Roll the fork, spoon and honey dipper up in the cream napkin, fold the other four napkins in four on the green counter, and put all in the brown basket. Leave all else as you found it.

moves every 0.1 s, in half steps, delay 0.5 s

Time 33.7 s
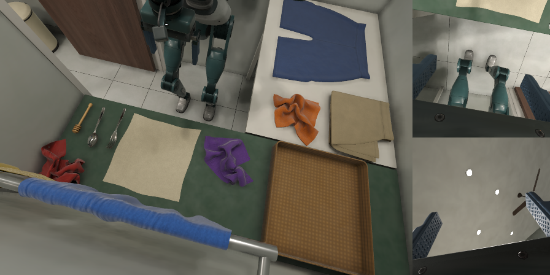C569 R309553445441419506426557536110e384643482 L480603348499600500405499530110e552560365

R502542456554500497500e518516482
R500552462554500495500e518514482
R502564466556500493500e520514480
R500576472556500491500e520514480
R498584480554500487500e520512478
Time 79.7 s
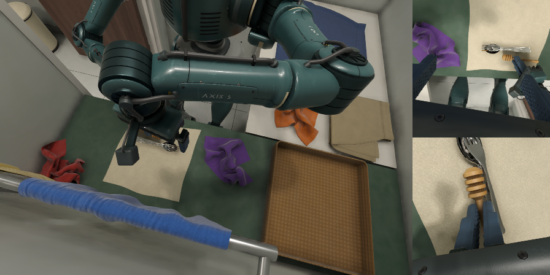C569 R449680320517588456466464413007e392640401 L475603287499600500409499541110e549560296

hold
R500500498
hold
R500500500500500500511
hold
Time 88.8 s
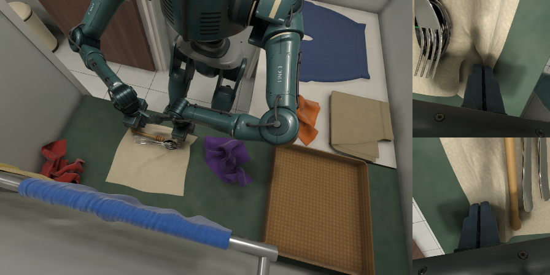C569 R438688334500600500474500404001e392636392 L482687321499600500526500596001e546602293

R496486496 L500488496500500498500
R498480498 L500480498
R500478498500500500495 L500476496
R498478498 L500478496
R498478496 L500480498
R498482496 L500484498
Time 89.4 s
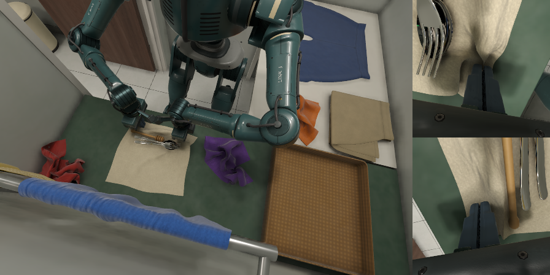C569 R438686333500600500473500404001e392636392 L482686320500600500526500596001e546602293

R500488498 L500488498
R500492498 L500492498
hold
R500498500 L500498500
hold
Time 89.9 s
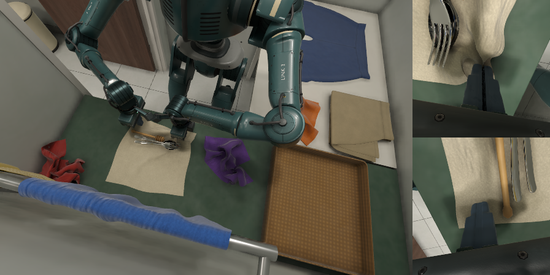C569 R437681332500600500473500404000e391634390 L482680320500600500526500596001e547599293

hold
hold
R502502502498500500510
R502506504498500500527
R502508506
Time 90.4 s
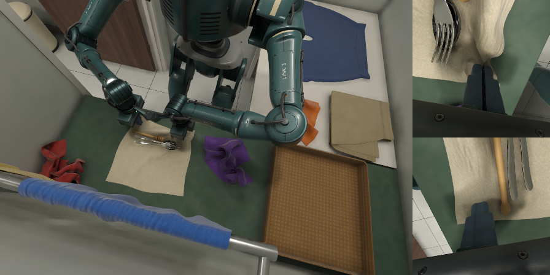C569 R437679332500600500473500404000e391634390 L482679319500600500526500596001e547598292

R504510508500500500536
R504512506
R502514504
R500516502
R500516502
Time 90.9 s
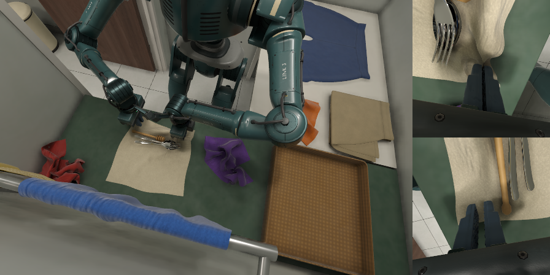C569 R437680333500600499473500404018e391634391 L482679319500600500526500596001e547598292

R500516502
R500516502
R500512500
R502508500
R502504500
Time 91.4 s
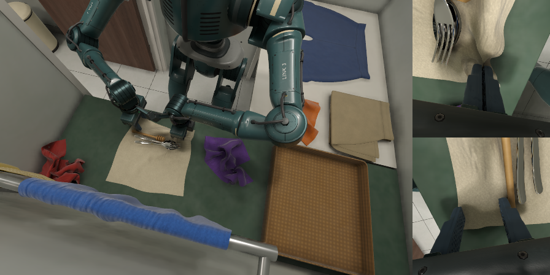C569 R438684334500600499473499404045e391635392 L482679319500600500526500596001e547598293

hold
hold
R500502500
R500504500
R500506500
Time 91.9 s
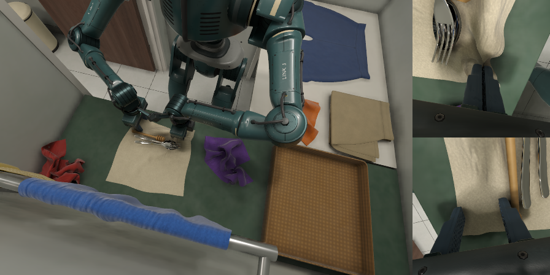C569 R438687334500600500474500404045e392636393 L482679319500600500526500596001e547598293

R500506500
R500506500
hold
hold
hold
R500506500498500500495
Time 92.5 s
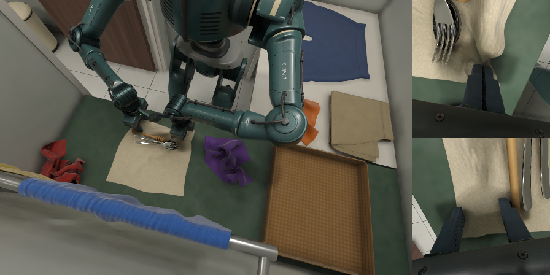C569 R438688334500600500473500404045e392636393 L482678319500600500526500596001e547598293

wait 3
R498504498500500502496
hold
R500504498498500500500
R500506500
R498506500498500500496
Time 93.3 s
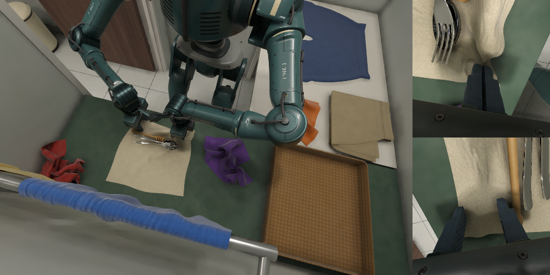C569 R438688334500600500474500404041e392636393 L482679319500600500526500596001e547598293

R500504500
hold
hold
R498506500500500500496
hold
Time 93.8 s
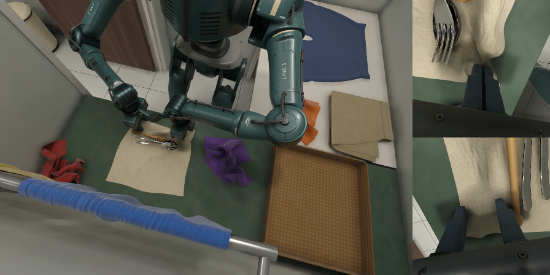C569 R438688334500600500474500404033e392636393 L482679319500600500526500596001e547598293

hold
R498504498
R498504498498500500496
hold
R500506500
hold
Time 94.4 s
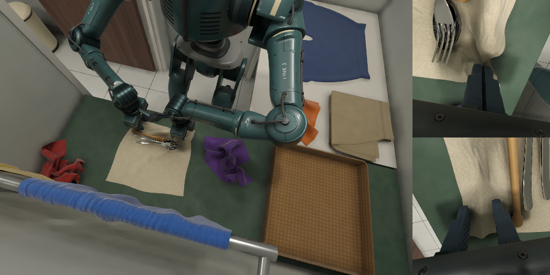C569 R438688334500600500474500404029e392636393 L482679319500600500526500596001e547598293

R498506500500500500495
hold
hold
R498504500
hold
hold
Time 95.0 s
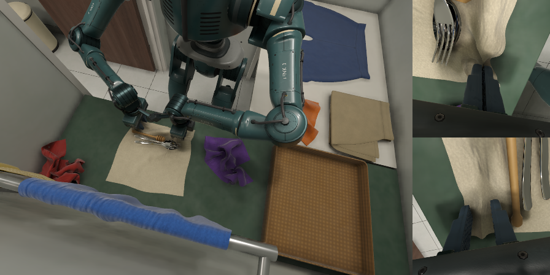C569 R438688334500600500474500404021e392636393 L482679319500600500526500596001e547598293

R498504500500500502494
hold
hold
R500506498498500500500
R500504498498500500496
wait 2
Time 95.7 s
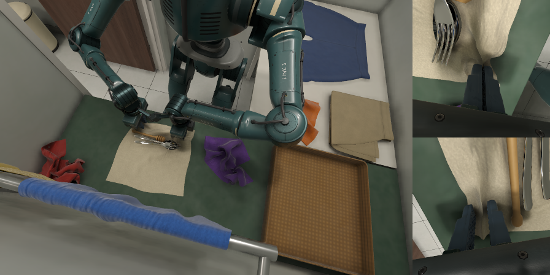C569 R438688334500600500474500404015e392636393 L482679319500600500526500596001e547598293

hold
R498504500500500500495
R498506500500500500495
R498504500500500500495
hold
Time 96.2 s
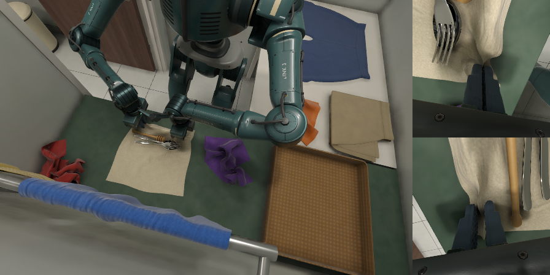C569 R438688334500600499474499404011e392636393 L482679319500600500526500596001e547598293

hold
hold
hold
R500506500
hold
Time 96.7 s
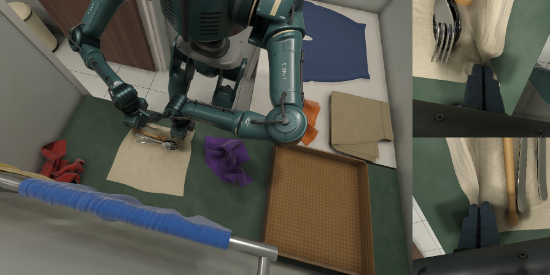C569 R438688334500600499474499404002e392636393 L482679319500600500526500596001e547598293

hold
hold
hold
hold
R498504502
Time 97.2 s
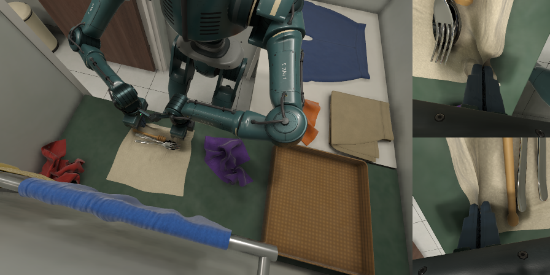C569 R438688334500600499474499404002e392636393 L482678319500600500526500596001e547598293

R498498502
R498490500
R498480498 L498498498
R498474498 L498496498
R498474496 L498496496
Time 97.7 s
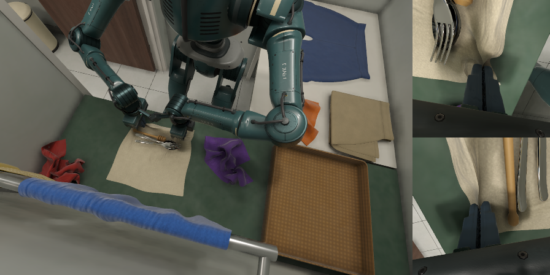C569 R438688334500600499474499403002e392636393 L482679319500600500526500596001e547598293

R500476496 L498496496
R500478492 L498492494
R496478488 L496490490
R494480484 L496488486
R494482480 L494486484
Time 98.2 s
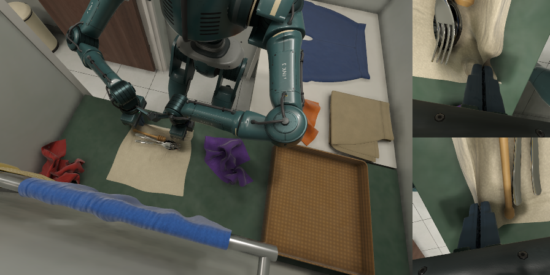C569 R437683334500600499474499404002e391635392 L482678319500600500527500596001e547598292

R492486476 L494488480
R492492474 L494492480
R492498474 L494498478
R492502476 L492502476
R492504474 L492504476
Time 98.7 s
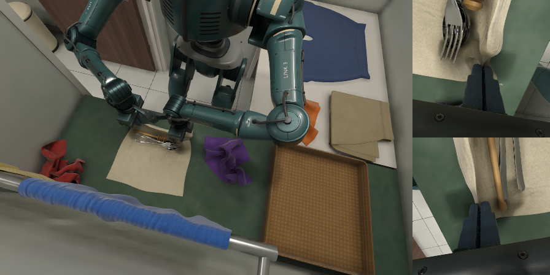C569 R437677330500600499474499404002e391633388 L481675316500600500526500596001e548596292

R492506474 L492504476
R492506474 L492506474
R492508476 L492506474
R494510476 L494508478e494498500
R494510478 L494510478e492498500
